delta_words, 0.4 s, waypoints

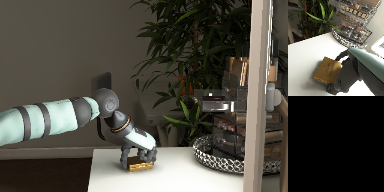R -14 379 1046, -8 97 23, 96 1 28, 47, tips 14 4 124, 24 89 126, 5 45 63, -12 43 56, -28 41 51. Camera 1144, 0 17 99, 100 0 0

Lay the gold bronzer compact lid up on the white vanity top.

R right 0 tipaway 0 open 14t501489500i501509500m500500506r500498506l500499504
